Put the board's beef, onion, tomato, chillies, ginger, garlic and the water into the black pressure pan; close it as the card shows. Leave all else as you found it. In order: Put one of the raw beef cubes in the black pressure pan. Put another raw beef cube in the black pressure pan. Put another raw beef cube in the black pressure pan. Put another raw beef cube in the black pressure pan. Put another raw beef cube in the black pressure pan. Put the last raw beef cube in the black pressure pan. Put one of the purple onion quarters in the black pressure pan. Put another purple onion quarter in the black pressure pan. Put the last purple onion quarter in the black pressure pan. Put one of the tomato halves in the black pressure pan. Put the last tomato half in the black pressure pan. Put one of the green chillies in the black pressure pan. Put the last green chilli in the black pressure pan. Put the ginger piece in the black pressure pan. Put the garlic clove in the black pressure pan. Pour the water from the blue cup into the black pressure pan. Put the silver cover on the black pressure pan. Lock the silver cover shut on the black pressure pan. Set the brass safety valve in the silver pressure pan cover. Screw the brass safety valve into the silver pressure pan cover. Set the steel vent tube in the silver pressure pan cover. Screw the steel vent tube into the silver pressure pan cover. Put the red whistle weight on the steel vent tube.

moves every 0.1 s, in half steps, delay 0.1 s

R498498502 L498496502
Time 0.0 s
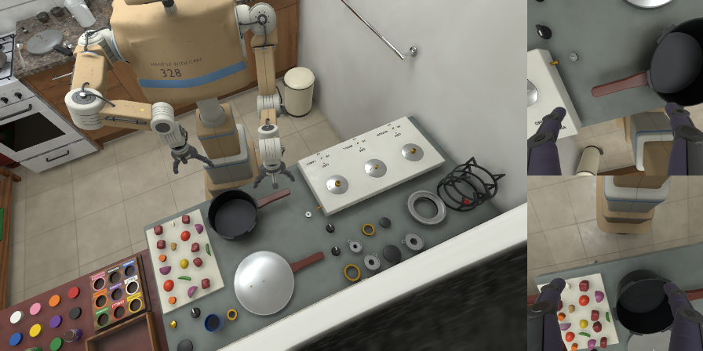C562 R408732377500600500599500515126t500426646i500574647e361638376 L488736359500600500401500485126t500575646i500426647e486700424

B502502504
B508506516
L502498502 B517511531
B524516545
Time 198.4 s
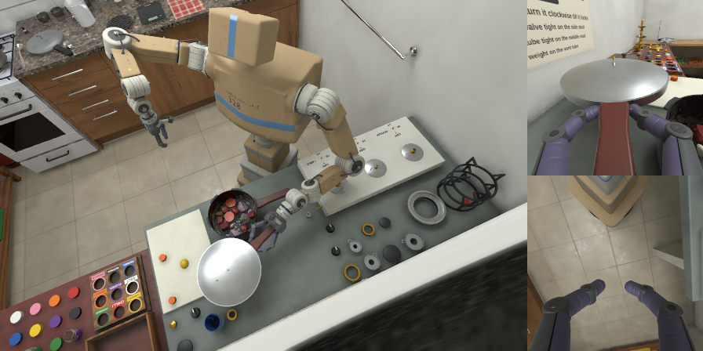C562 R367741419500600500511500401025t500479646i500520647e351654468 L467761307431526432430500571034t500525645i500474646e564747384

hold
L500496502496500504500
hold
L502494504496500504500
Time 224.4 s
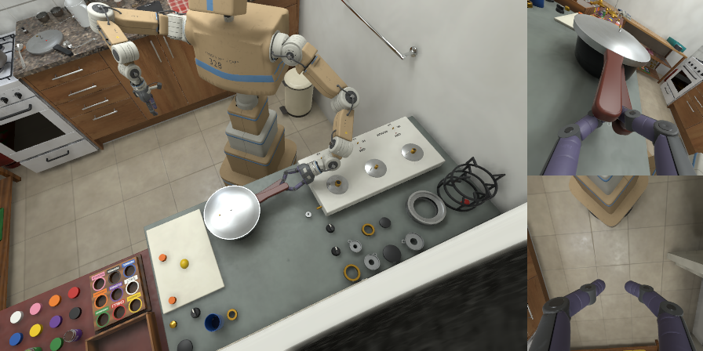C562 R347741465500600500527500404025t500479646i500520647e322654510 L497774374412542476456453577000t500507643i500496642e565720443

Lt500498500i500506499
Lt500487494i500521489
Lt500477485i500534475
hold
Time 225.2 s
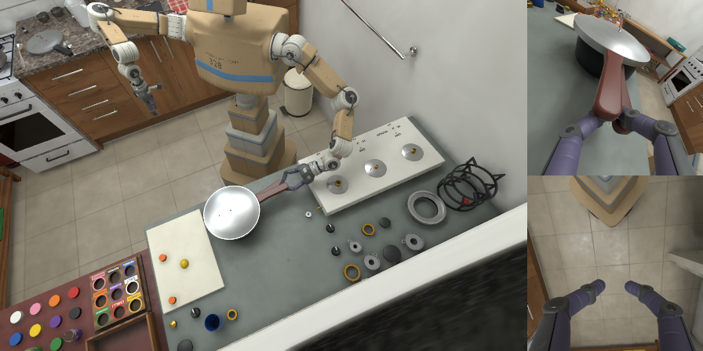C562 R347741465500600500527500404025t500479646i500520647e322654510 L496774374412541476456453577000t500507643i500496643e565720443

hold
Lt500490495i500515492
hold
hold
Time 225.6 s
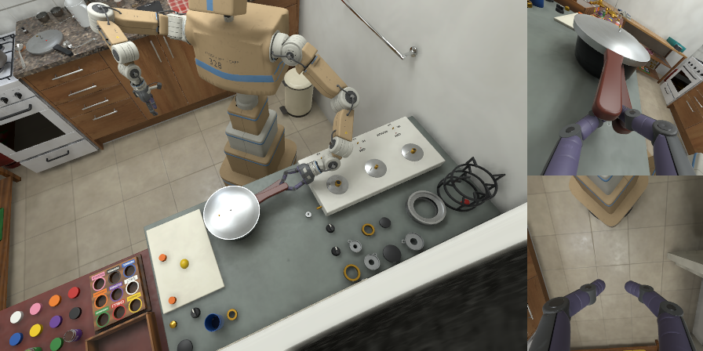C562 R347741465500600500527500404025t500479646i500520647e322654510 L496774374412541476456453577000t500508644i500496643e565720443

hold
hold
hold
hold
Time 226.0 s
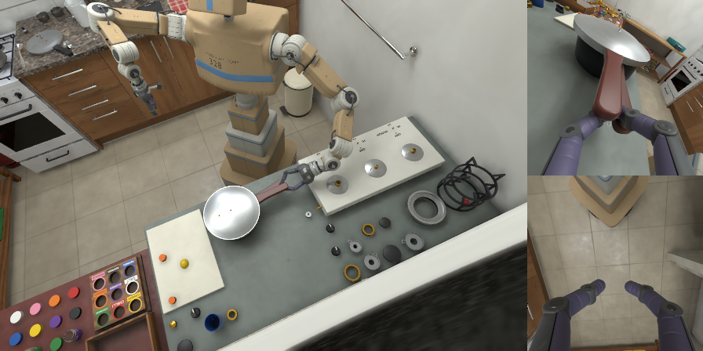C562 R347741465500600500527500404025t500479646i500520647e322654510 L496774374412541476456453577000t500508644i500496643e565720443

hold
hold
hold
hold
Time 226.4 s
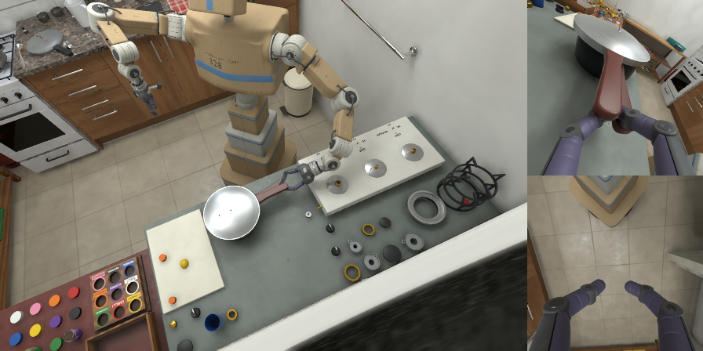C562 R347741465500600500527500404025t500479646i500520647e322654510 L496774374412541476456453577000t500508644i500496643e565720443

hold
hold
hold
hold
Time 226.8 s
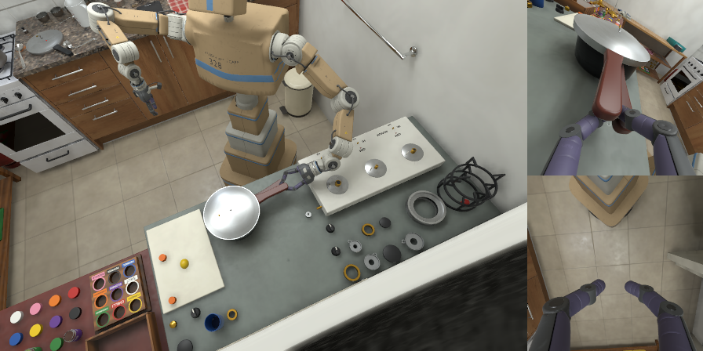C562 R347741465500600500527500404025t500479646i500520647e322654510 L496774374412541476456453577000t500508644i500496643e565720443

hold
hold
hold
hold
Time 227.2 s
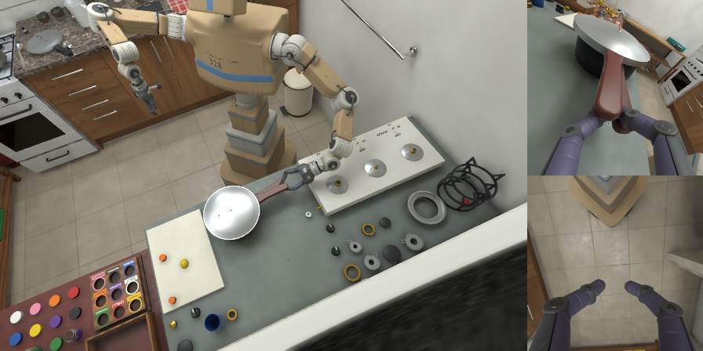C562 R347741465500600500527500404025t500479646i500520647e322654510 L496774374412541476456453577000t500508644i500496643e565720443

hold
hold
hold
hold
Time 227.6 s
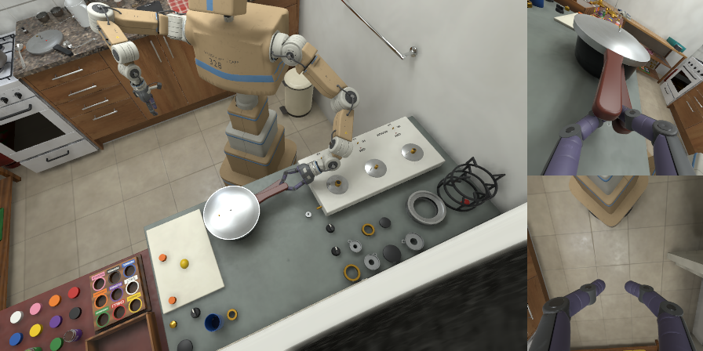C562 R347741465500600500527500404025t500479646i500520647e322654510 L496774374412541476456453577000t500508644i500496643e565720443

hold
hold
hold
hold
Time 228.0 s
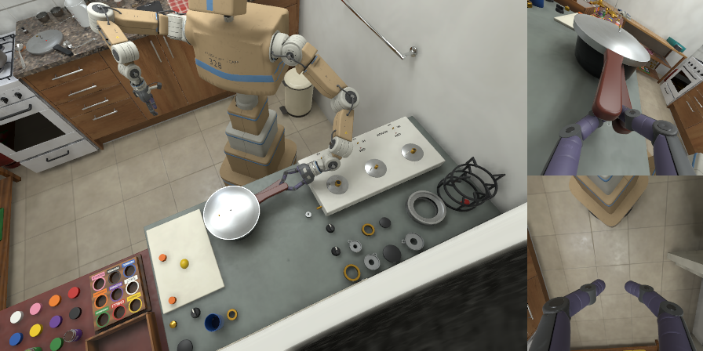C562 R347741465500600500527500404025t500479646i500520647e322654510 L496774374412541476456453577000t500508644i500496643e565720443

hold
hold
hold
hold
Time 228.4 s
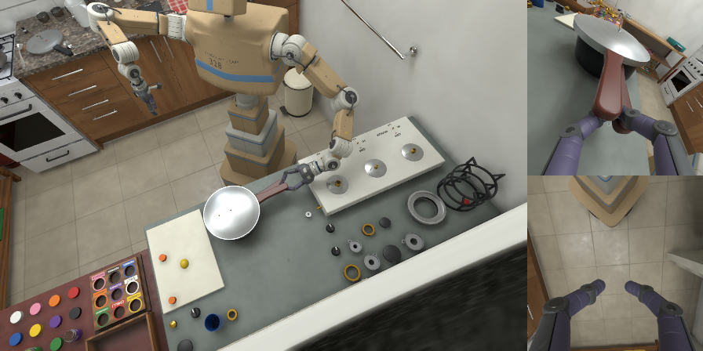C562 R347741465500600500527500404025t500479646i500520647e322654510 L496774374412541476456453577000t500508644i500496643e565720443

hold
hold
hold
hold
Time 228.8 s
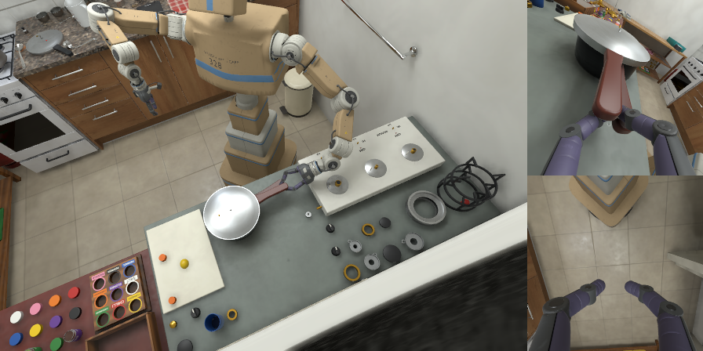C562 R347741465500600500527500404025t500479646i500520647e322654510 L496774374412541476456453577000t500508644i500496643e565720443

hold
hold
hold
Lt500491496i500513494
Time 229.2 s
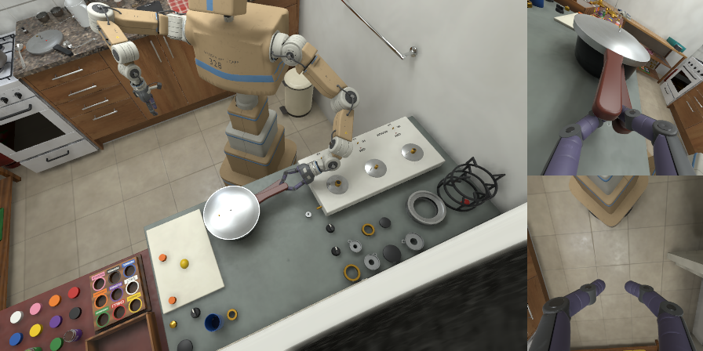C562 R347741465500600500527500404025t500479646i500520647e322654510 L496774374412541476456453577000t500508644i500496643e565720443

Lt500496499i500506498
Lt500501500i500499500
Lt500503500i500497500
Lt500505500i500495500
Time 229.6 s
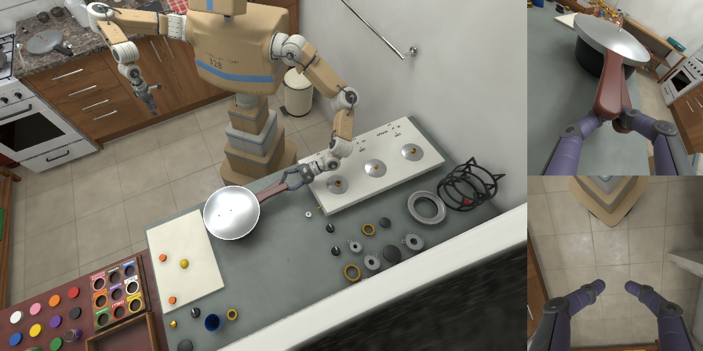C562 R347741465500600500527500404025t500479646i500520647e322654510 L496774374412542476456453577000t500510644i500494644e565720443

Lt500510501i500487502
Lt500510501i500487502
Lt500507501
Li500494501
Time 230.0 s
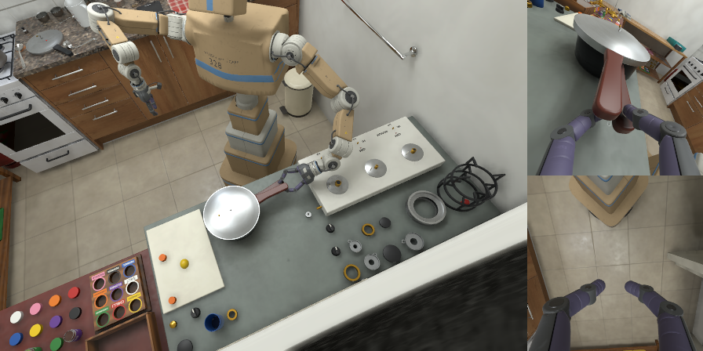C562 R347741465500600500527500404025t500479646i500520647e322654510 L496774374412542476456453577021t500520645i500482646e565720443

hold
hold
L506498508498496500500t500501500
L516498514494490498500
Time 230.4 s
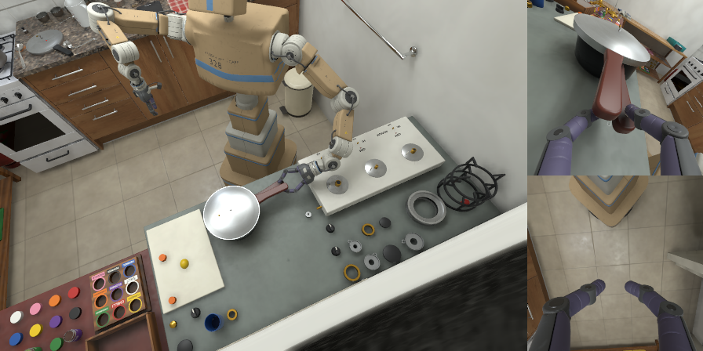C562 R347741465500600500527500404025t500479646i500520647e322654510 L497774374413541474455453576025t500521646i500479646e565721445

L528498524492482496500
L536496530490476494500
L534494528490478496500
L526496522490484496500t500497500i500503500e524492548
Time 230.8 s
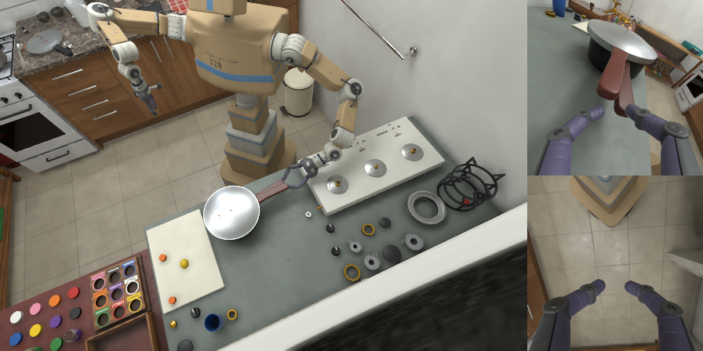C562 R347741466500600500527500404025t500479646i500520647e322654511 L504774379419542459443460572026t500521646i500479646e573720459

L512498512470504484500t500495499i500508498e516486520
L504498506442526468500t500499500i500502500
L500498504426538460500t500493498i500511497
L500496504422542456500t500500501i500499501
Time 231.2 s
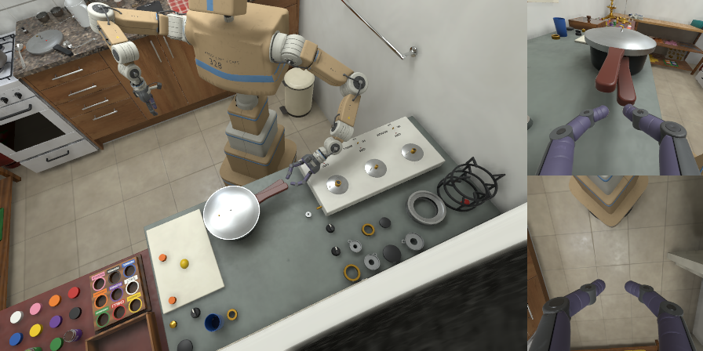C562 R347741465500600500527500404025t500479646i500520647e322654510 L506774380421542455450501587017t500518645i500485645e576717461

L500496502422542456500t500494498i500509497
L500498502424540456500t500502502i500495502
L500496502422542456500t500502501
L500496504422542456500i500494502
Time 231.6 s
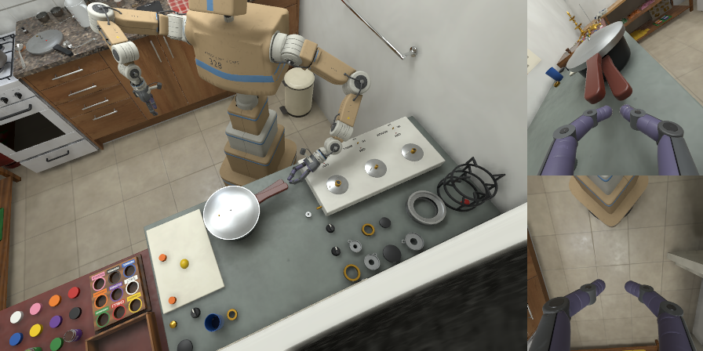C562 R347741465500600500527500404025t500479646i500520647e322654510 L506774380421542455488562578014t500516646i500486646e577712458

L500496504422542456500
L498496502424540456500
L498496502422540454500
L500496502420542454500
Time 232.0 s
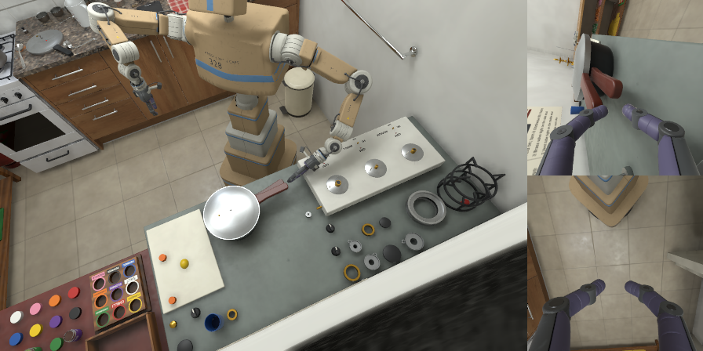C562 R347741465500600500527500404025t500479646i500520647e322654510 L506774380422542455532590529018t500518646i500483646e578709456

L500498504422542454500
L500496502424540456500
L492496498448528472500
L480496492480512488500
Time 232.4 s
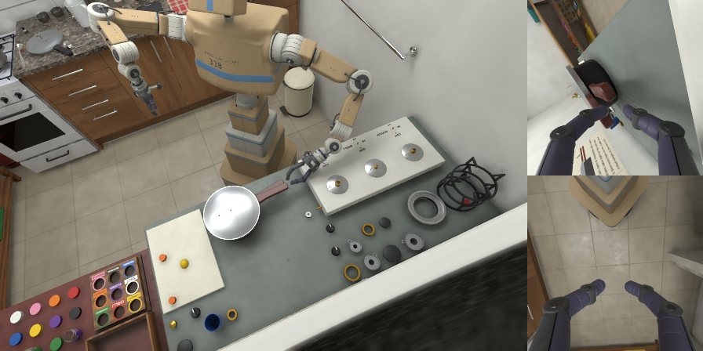C562 R347741465500600500527500404025t500479646i500520647e322654510 L505774380421542455557577472018t500518646i500483646e577707454

L470498486
L462496482
L464496482
L472496488
